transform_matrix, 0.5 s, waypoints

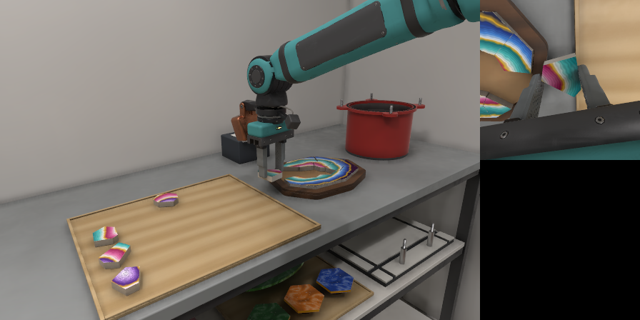R 577 29 64, 0 1 -100, -4 100 1, 47. Camera 23 556 359, 74 -58 -33, -63 -78 -4
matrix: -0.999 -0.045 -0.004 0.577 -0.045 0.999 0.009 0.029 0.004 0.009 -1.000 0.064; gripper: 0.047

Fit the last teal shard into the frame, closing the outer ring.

matrix: -0.937 0.349 0.001 0.595 0.349 0.937 -0.005 -0.048 -0.002 -0.004 -1.000 0.055; gripper: 0.037
